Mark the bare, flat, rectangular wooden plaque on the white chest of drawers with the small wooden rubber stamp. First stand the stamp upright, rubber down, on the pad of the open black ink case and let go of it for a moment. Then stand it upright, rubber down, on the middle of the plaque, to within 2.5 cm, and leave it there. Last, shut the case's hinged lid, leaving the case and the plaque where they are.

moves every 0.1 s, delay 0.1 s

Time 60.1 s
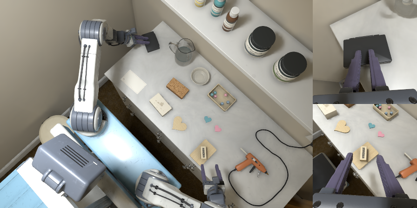C578 R556809248501573568600500499052e537691211 L485847417572566522529500404015e436738373

L497493499
L493482497500500501510
L487465496
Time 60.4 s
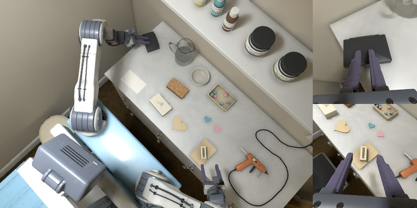C578 R556809248501573568600500499052e537691211 L485847417572566522529500404015e436738373

L480455493500500500529
L474451492
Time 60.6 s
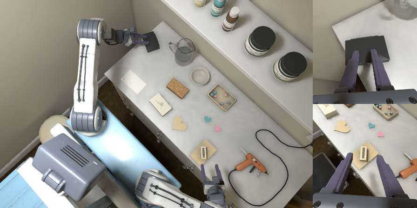C578 R556809248501573568600500499052e537691211 L483842417571567522529500404025e435733371

L471454491499500500510
L475462492
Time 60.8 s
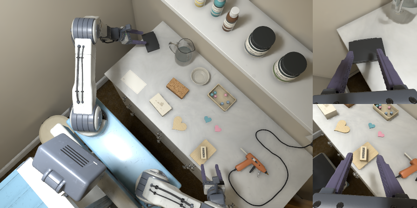C578 R556809248501573568600500499052e537691211 L478833415571567522529500404050e432725368

L481472493
L489484496
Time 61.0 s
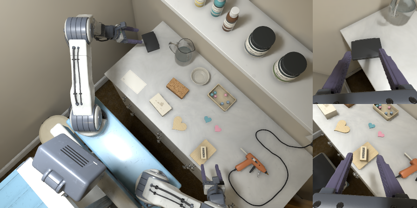C578 R556809248501573568600500499052e537691211 L473824414571567522529500404060e427717364

hold
hold
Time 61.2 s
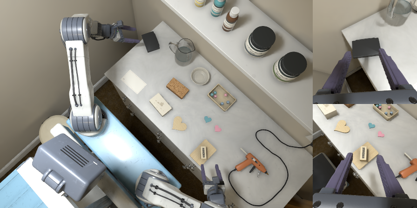C578 R556809248501573568600500499052e537691211 L471822413571567522529500404060e427715363

hold
hold
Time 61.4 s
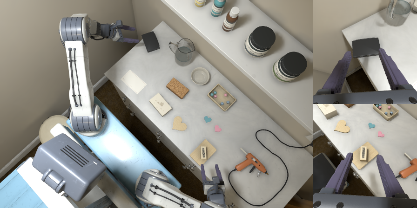C578 R556809248501573568600500499052e537691211 L471822413571567522529500404060e426715363

hold
hold
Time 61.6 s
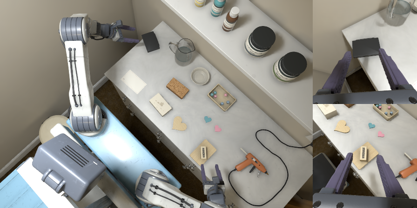C578 R556809248501573568600500499052e537691211 L471822413571567521529500404060e426715363

hold
hold
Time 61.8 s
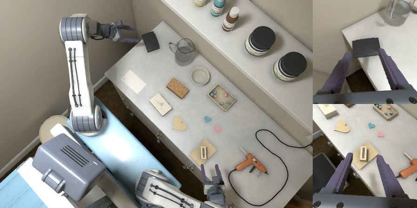C578 R556809248501573568600500499052e537691211 L471822413571567521529500404060e426715363

hold
hold
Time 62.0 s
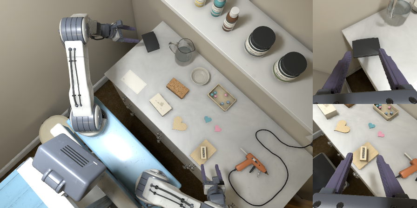C578 R556809248501573568600500499052e537691211 L471822413571567521529500404060e426715363

done
